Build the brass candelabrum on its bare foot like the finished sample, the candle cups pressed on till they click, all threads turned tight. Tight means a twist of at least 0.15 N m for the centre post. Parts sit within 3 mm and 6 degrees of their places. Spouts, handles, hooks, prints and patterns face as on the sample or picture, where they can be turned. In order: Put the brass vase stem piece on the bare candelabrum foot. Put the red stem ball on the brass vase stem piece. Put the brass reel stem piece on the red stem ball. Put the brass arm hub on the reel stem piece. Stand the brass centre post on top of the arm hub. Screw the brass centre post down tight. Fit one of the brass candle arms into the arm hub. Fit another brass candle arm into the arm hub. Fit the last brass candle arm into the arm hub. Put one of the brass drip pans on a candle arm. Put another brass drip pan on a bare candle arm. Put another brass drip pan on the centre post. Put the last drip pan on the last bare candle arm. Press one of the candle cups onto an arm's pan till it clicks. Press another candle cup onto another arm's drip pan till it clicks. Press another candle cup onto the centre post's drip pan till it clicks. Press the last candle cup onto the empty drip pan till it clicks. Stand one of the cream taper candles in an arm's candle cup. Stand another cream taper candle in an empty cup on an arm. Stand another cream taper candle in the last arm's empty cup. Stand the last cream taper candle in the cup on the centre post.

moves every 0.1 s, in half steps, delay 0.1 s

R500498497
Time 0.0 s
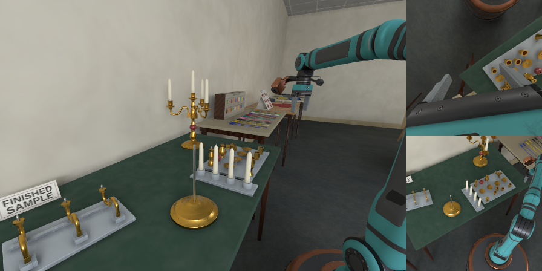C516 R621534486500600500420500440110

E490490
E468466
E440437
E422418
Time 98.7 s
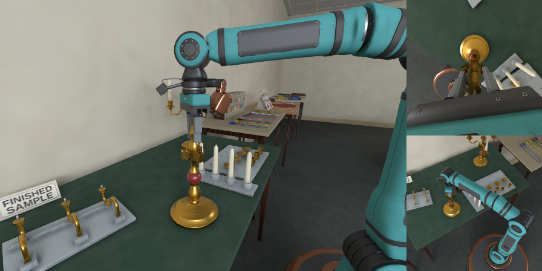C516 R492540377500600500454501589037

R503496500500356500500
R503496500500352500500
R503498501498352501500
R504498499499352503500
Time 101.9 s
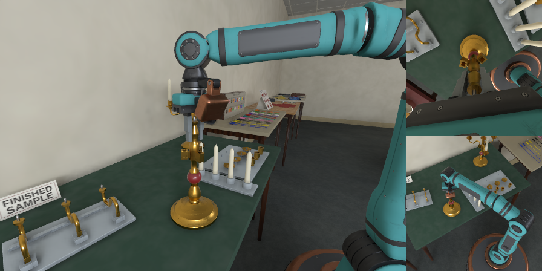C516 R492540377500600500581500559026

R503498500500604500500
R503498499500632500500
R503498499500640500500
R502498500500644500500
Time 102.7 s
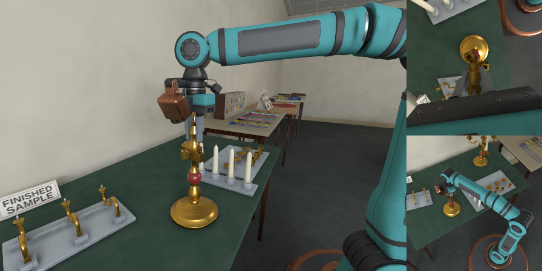C516 R492540377500600499574500433026

R503498500501644499500
R503498499501644498500
R503498499500644500500
R502498498500644500500
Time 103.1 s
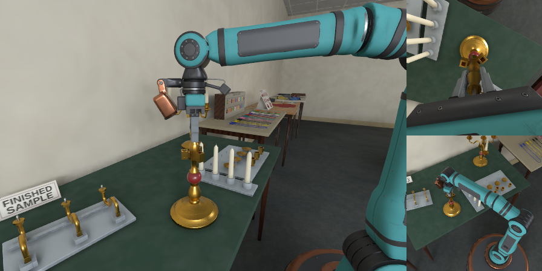C516 R492540377501600500502500400026

R502498498500642500500
R502498499500642500500
R502498499502644499500
R502498499502644499500
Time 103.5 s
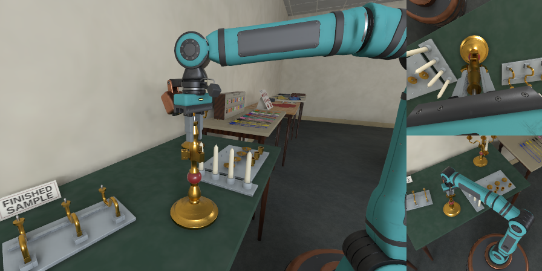C516 R492540377500600499429500429026

R503498500501644498500
R503498499501644498500
R502498499501624498500
R502498498500582498500
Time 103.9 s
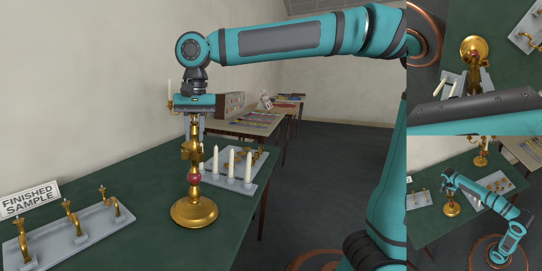C516 R492540377500600499400500492026

hold
hold
hold
hold
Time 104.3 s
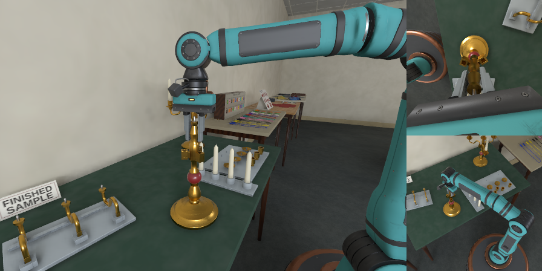C516 R492540377500600500404500528026

R501498498499518498500
R501498498499538498500
R501498497499554498500
R501498497499558498500
R502498499499560498500
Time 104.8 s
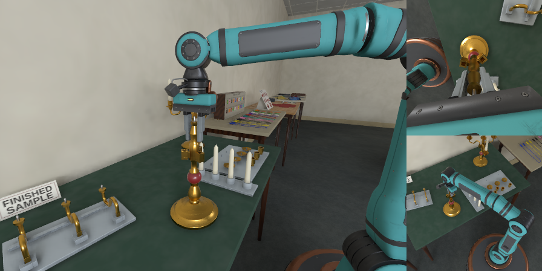C516 R492540377500600500410500543026

R502498499499558498500
R502498499499542498500
R502498499500524500500
hold
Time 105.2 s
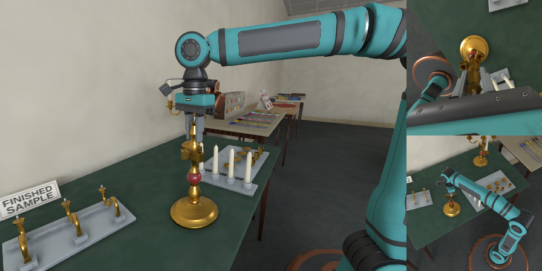C516 R492540377500600500427500569026

R501498499500504500500
hold
hold
R501498499500502500519
hold
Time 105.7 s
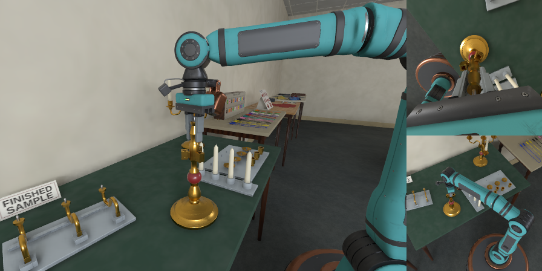C516 R492540377500600500430500571026

hold
hold
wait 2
R503468500
R503438500
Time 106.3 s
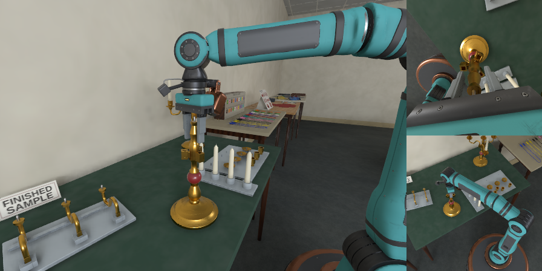C516 R491540377500600500431500572045

R503402500
R503384500
R503390500
R503410500
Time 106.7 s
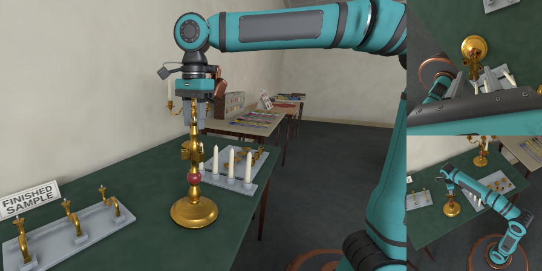C516 R492528377500600500431500572045

R503444500
hold
hold
hold
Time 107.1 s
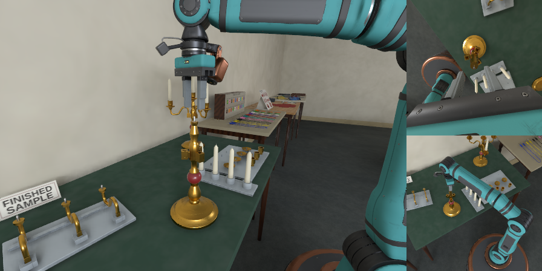C516 R492517377500600500431500572045

R503496500
hold
B498504500
B493516500
B487530500
B483541500
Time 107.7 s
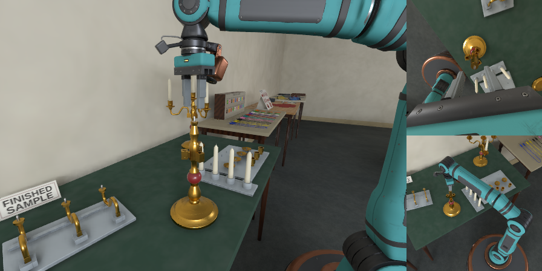C516 R491516376500600499431500572045

B483541500
B486532500
B493516500
hold
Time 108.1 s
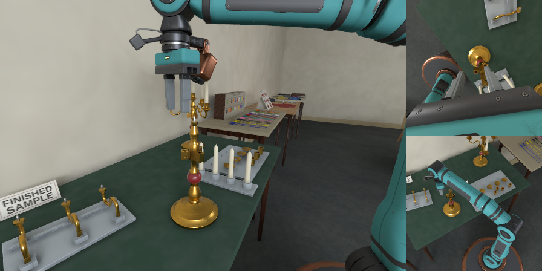C516 R481516360501600500431500572045

hold
R501498499
hold
hold
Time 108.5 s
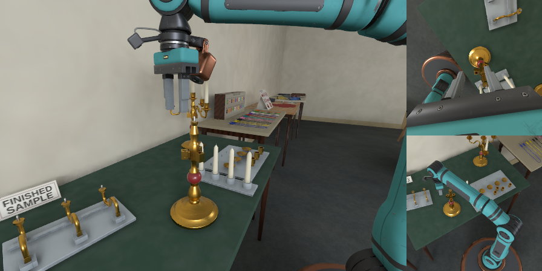C516 R482516360500600500431500572045

hold
hold
R482522499500480500500
R460550498500458500500
R434582499500434500500
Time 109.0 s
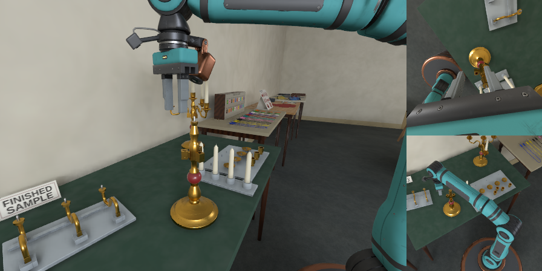C516 R481517360500600500429500571045

R419598499500420500491
R413606499500412500500
R412612498501408502500
R411614499501408502500
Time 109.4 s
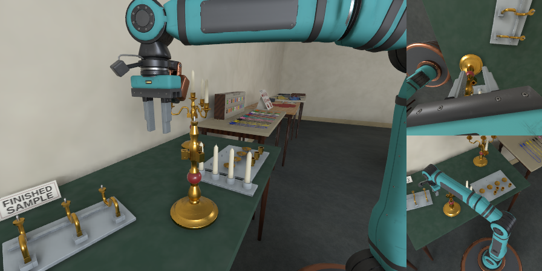C516 R469531360501600500407501537036

R411612498499406502500
R409612498500408502500
R408612499500408502500
R409612498500408502500
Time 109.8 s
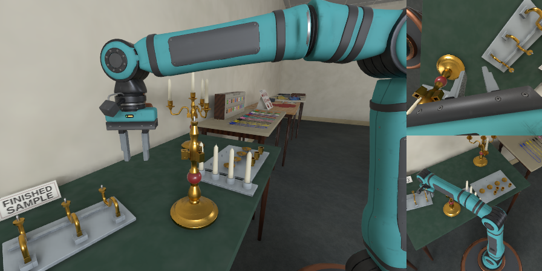C516 R454550359501600500401501485036

R411608499499410502500
R422594499499420502500
R440574499499438502500
R464544498499460502500
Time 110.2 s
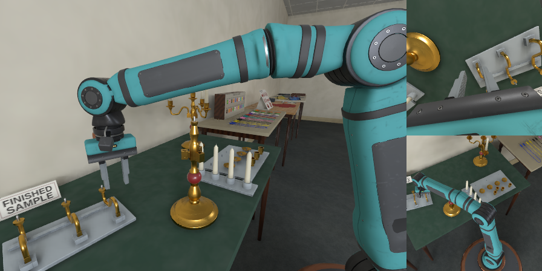C516 R439569359501600500421500439036

R484520499
hold
hold
hold
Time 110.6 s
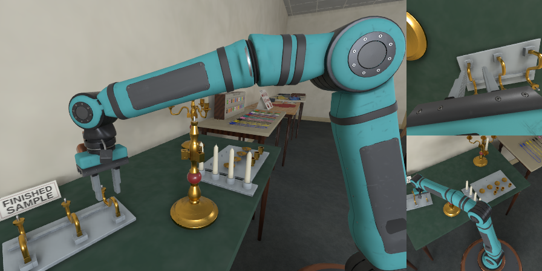C516 R434575359500600500433500426036

hold
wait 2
R505516520
R507540540500502500500
R507570543
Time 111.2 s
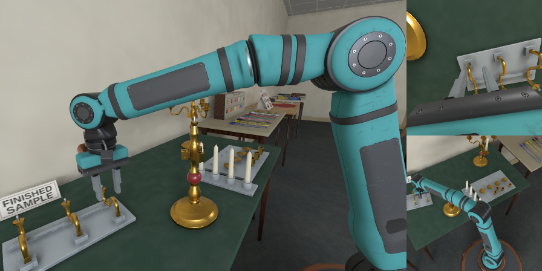C516 R434576360500600500433500426036

R504584531
R504578513
R504560504
R503534500
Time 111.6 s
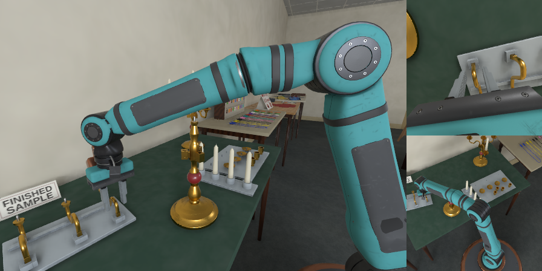C516 R434589365500600499432500427036

hold
hold
hold
R503496500501500501464
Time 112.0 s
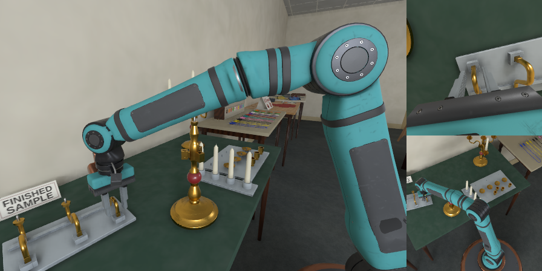C516 R434592366500600499432500427036

hold
hold
hold
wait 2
R503472500
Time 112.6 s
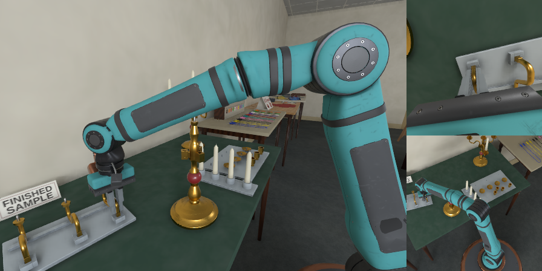C516 R434592366500600500432500427010

R504448502500502500500
R518426513500510500500
R534418525500520500500
R554418542500532500500
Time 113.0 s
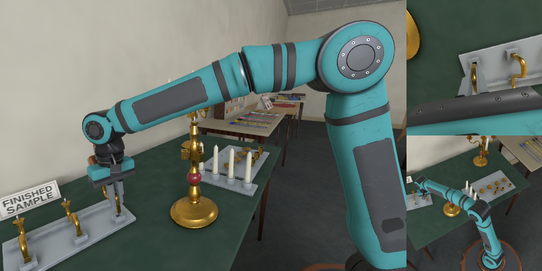C516 R436585366500600500430500429010

R571418553501542501500
R580420561501546501500
R583420563502548501500
R581420563500548500500
